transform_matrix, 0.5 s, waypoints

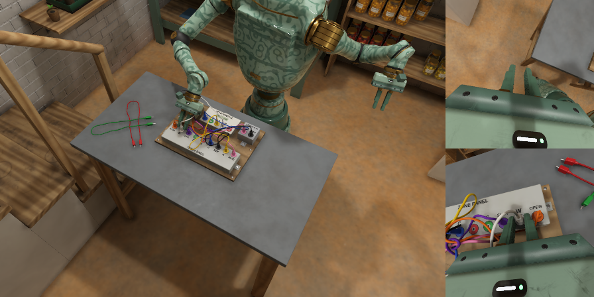R 544 -96 66, 67 12 -73, 18 -98 0, 20. L 59 533 239, 48 18 -86, 34 -94 0, 20. Base. Camera 1137 643 1195, -44 -38 -81, -65 76 0
right matrix: 0.719 0.181 0.671 0.544 0.133 -0.984 0.123 -0.096 0.682 0.001 -0.731 0.066; gripper: 0.020
left matrix: 0.805 0.343 0.483 0.059 0.295 -0.939 0.175 0.533 0.514 0.002 -0.858 0.239; gripper: 0.020
base: 0.000 0.000 0.000

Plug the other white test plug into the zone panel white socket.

right matrix: 0.722 0.175 0.670 0.490 0.128 -0.985 0.119 -0.106 0.680 0.000 -0.733 0.175
left matrix: 0.805 0.344 0.483 0.059 0.296 -0.939 0.175 0.533 0.514 0.002 -0.858 0.239
